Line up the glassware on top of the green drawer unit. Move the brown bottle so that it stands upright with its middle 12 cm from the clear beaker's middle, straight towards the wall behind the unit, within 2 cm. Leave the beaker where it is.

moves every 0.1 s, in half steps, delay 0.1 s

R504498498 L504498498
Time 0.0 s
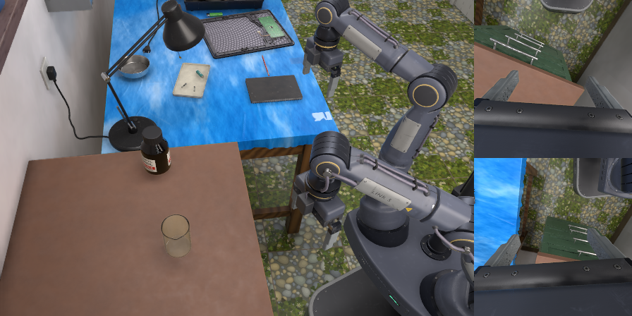C548 R562693499500600500547500412110e620658451 L543700380500600500547500412110e614672362

R504494498 L504494498
R504484500e500486500 L502486500e500486500
R502472500e500472500 L502474500e502470500
R502460500e500460500 L504460500e502460500
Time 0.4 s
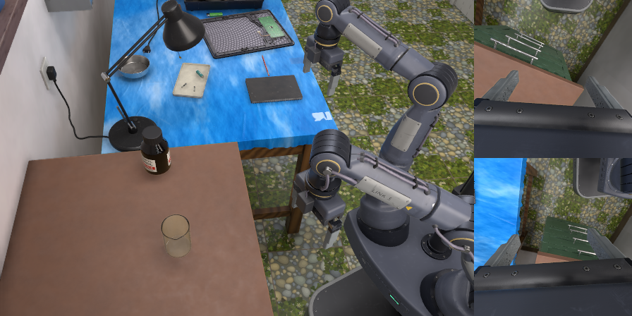C548 R562691499500600500547500412110e619657451 L543698380500600500547500412110e613671362

R504452498e500458502 L504450498e498460502
R504444498e500456502 L504444498e494462504
R504450498e500458500 L504450498e496460502
R504458500e500458500 L502456500e500460500
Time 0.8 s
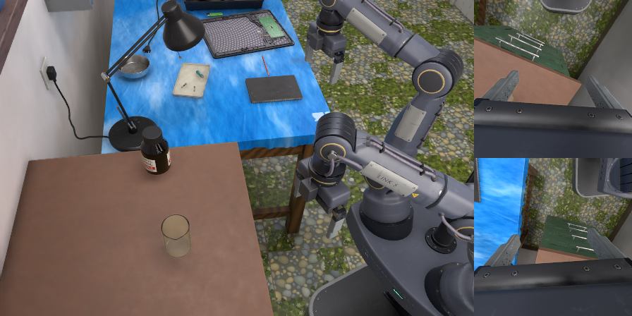C548 R562682498500600500547500412110e619648452 L543689380501600500547500412110e613662363

R504458500e500458500 L502458500e500458500
R502454498e500458500 L504456498e500458500
R502456498e500458500 L504456498e500458500
R504458498e500458500 L504456498e502458500
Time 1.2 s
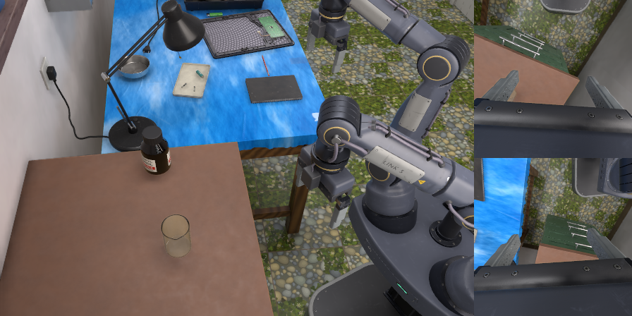C548 R562671498500600500547500412110e619639452 L543678380501600500547500412110e613653363

R504460500e502460498 L504460500e502458498
R504456500e500458500 L504458500e500458500
R504458498e500458500 L502458498e500458500
R504458498e500458498 L502456498e500456500
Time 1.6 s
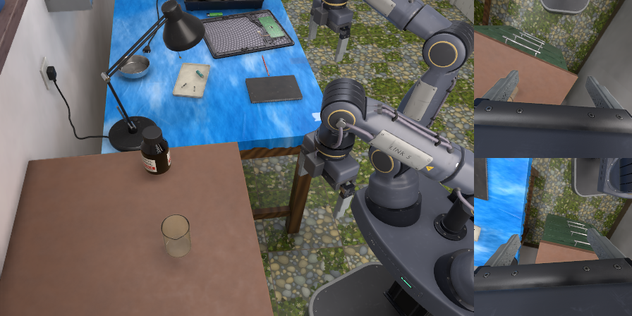C548 R562662499500600500547500412110e619630452 L543669380501600500547500412110e613644363

R504464498e502458498 L504464498e504456496
R504472498e502462496 L504474498e508456494
R504488498 L504488500
hold
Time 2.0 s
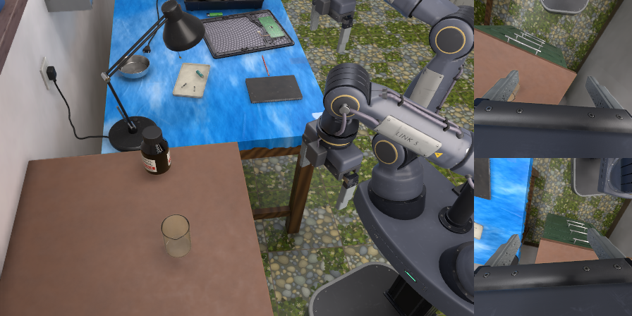C548 R562656498500600500547500412110e620621451 L543663380500600500547500412110e613635362

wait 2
L504498498
R502498498
R490504495500500502500
R472510492498500504500
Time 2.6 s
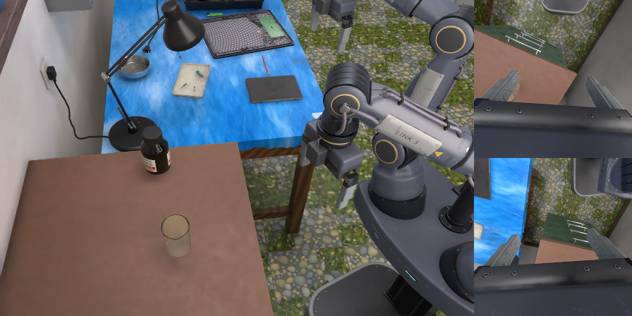C548 R562656498500600500547500412110e620620451 L543663380500600500547500412110e613634362

R447522485496502508500
R427532480495502512500
R413538475495502512500
R409538473495502512500
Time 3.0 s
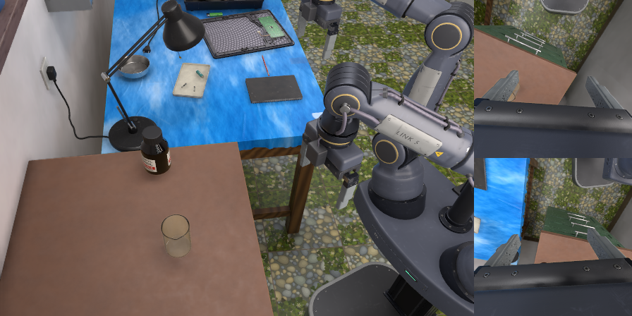C548 R550661496495600498546500411110e617620455 L543663380500600500547500412110e613634362

R405540472493502514500
R407540473493502514500
R407540473493502514500
R405538474495502516500
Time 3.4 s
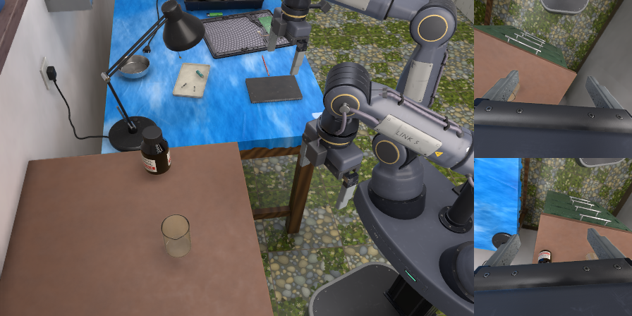C548 R532669491488599494545500411110e610621465 L543663380500600500547500412110e614634362

R405538474495502516500
R405540472495502514500
R407540475493502514500
R405538474493502514500
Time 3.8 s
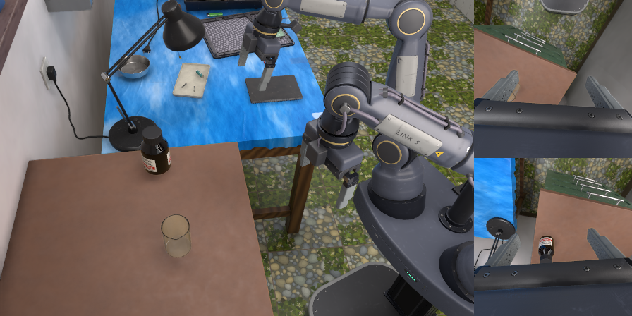C548 R512678485478597490544500410110e599625476 L543663380500600500547500412110e614634362

R407538475495502514500e435538546
R405538474495502514500e433542542
R405538476495502516500e432544532
R405538474495502516500e429546522
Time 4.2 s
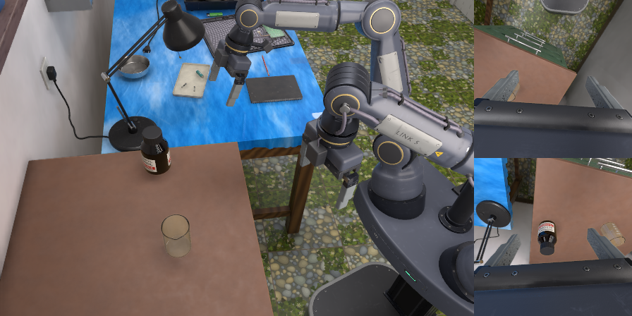C548 R491687479470594486542500409110e585633485 L543663380500600500547500412110e614634362

R407538475495502514500e427548516
R407538475495502514500
R407538477495504514500
R407540477495504514500
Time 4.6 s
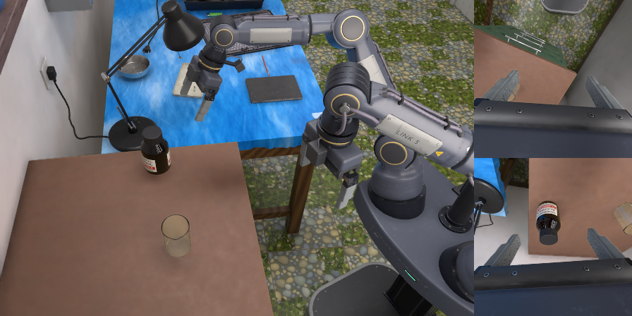C548 R470695474461590482541500409110e570643489 L543663380500600500547500412110e614634362

R409538477495502514500
R413536477495502514500
R433526482497502512500
R457516489498500508500
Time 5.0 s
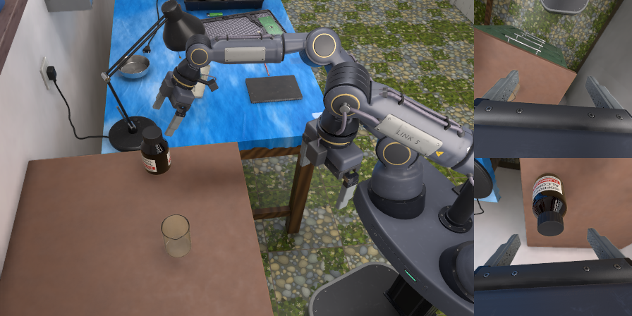C548 R447705468451585479539499408110e554656486 L543663380500600500547500412110e614634362

R478506497
hold
hold
hold
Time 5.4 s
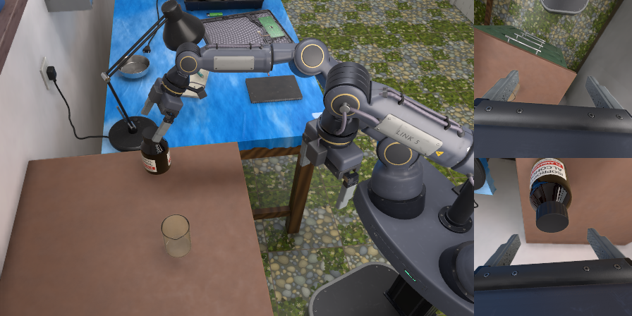C548 R441708466449583478539499408110e549661484 L543663380500600500547500412110e614634362

hold
hold
R504496498
R506494498
hold
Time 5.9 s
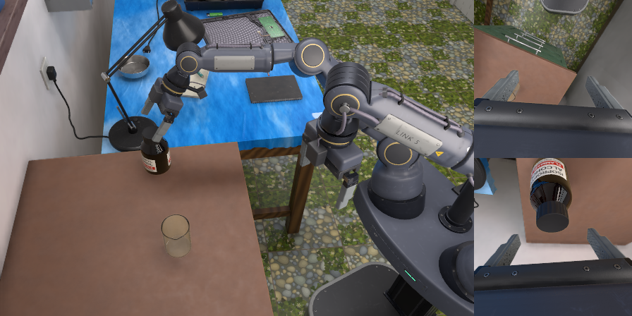C548 R441708466449583478539500408110e550661484 L543663380500600500547500412110e614634362

hold
hold
R504514498
R502534498
R502560500
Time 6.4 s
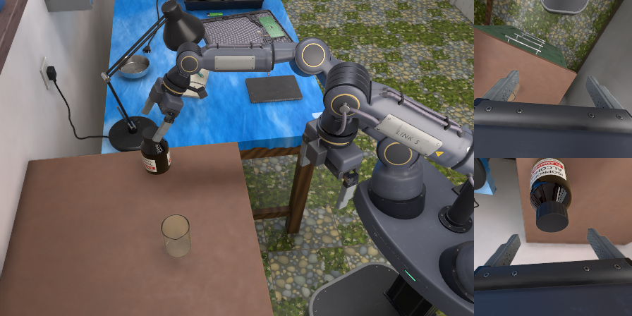C548 R441709466449583478539500408110e550660484 L543663380500600500547500412110e614634362

R502576500
R502576498
R504564498502502502460e489524511
R504546498502502502460
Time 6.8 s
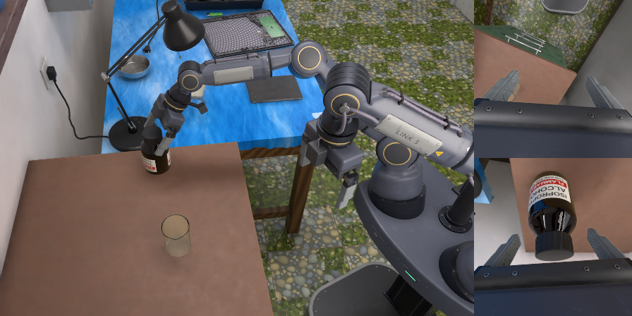C548 R441724466449583478539500408110e549664487 L543663380500600500547500412110e614634362

R504530498500500500460
R504512500500500500460
R504502498500500500460
R504498498500500500490
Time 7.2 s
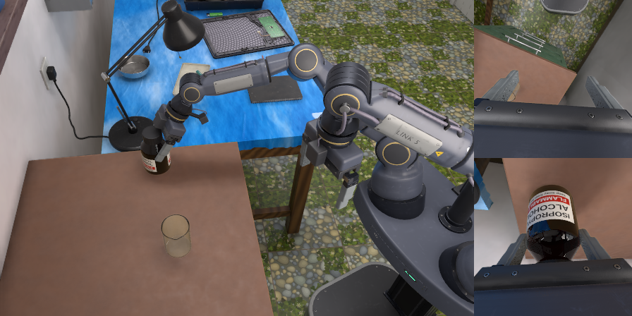C548 R441732466448583479538500408082e548667488 L543663380500600500547500412110e614634362

R502498498500500500490
R502498498500500500490
hold
hold
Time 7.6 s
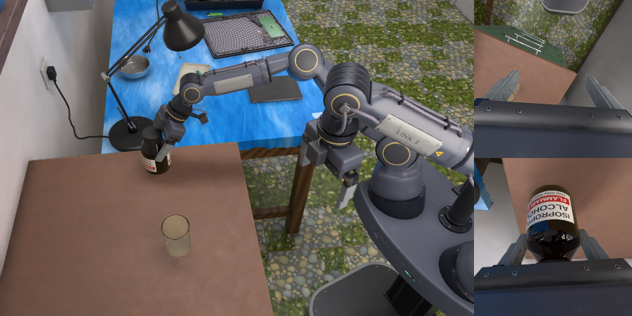C548 R441732466448583479538500408082e548667488 L543663380500600500547500412110e614634362

hold
hold
R502484500
R502468500
